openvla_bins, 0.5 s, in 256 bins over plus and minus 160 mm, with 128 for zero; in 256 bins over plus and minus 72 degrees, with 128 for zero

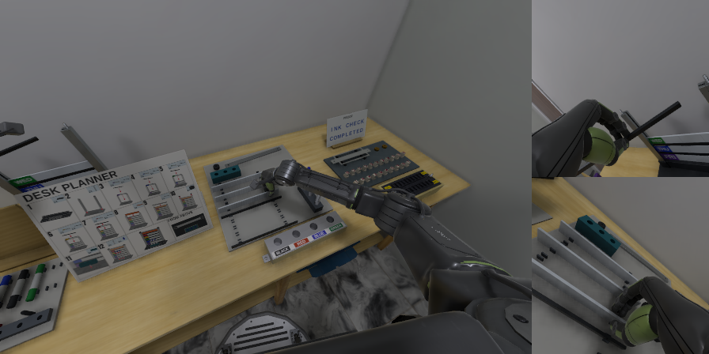R 12 56 773, 0 68 73, -40 -67 63, 10, tips 15 34 124, 24 59 126, 6 59 126, -10 40 66, -21 39 59. L -699 -42 465, -47 37 81, 72 69 10, 0, tips 15 -41 123, 24 -54 125, 7 -54 125, -10 -43 56, -22 -41 51. Base. Head -10 47. Camera 652, 0 -68 -74

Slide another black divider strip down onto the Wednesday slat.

128 131 132 128 128 128 5 129 131 129 128 123 128 128 124 128 128 128 128 128 128 128 128 128 128 128 128 128 0 128 128 128 128 128 128 128 128 128 128 128 128 128 128 128 128 128 128 128 128
